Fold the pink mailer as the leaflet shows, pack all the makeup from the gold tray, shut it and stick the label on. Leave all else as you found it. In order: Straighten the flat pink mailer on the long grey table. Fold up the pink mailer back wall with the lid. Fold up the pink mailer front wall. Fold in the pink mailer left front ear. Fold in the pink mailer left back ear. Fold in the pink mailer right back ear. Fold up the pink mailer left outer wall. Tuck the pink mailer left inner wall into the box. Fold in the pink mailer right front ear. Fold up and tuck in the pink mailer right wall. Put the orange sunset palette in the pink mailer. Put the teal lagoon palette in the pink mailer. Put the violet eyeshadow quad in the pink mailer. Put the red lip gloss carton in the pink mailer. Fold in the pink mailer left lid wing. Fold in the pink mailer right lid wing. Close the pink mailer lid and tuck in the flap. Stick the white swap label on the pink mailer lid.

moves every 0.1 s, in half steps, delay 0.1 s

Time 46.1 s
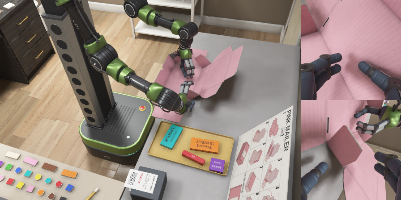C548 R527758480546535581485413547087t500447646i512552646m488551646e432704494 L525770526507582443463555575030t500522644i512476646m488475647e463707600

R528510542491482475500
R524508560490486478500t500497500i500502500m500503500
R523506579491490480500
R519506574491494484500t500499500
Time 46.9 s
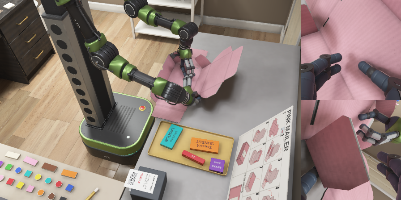C548 R533760495543534584463422551095t500443646i512555646m488555646e431706499 L525770526507582443463555575029t500522644i512476646m488475647e463707600

hold
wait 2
R492504507488498491500t500501500i500499500m500499500
R485508511475496480500t500501500
R477512515465494471500t500504500i500496500m500496500
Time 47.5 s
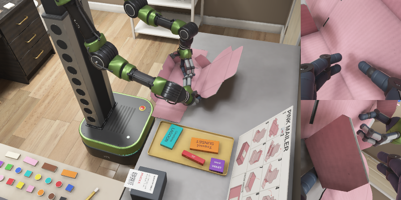C548 R533760495543536583461425553094t500444646i512555646m488555646e430706500 L525770526507582443463555575030t500522644i512476646m488475647e463707600

R477512515462494469500t500503500i500497500m500497500
R476512514459494468500t500503500i500497500m500497500
R479512512459494468500t500506501i500496501m500495501
R483514510458494471500t500508501i500494501m500494501
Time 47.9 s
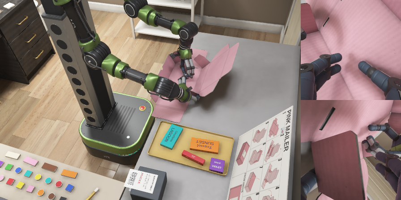C548 R529762497547545576448445565089t500446645i512552646m488552646e421709506 L525770526507582443463555575030t500522644i512476646m488475647e463707600

R486514508458496473500t500505501i500497501m500497501
R490512506456496474500t500505500i500497500m500497500
R491512505456496474500t500501500i500500499m500501500
R491512505455494477500t500503500i500498500m500498500
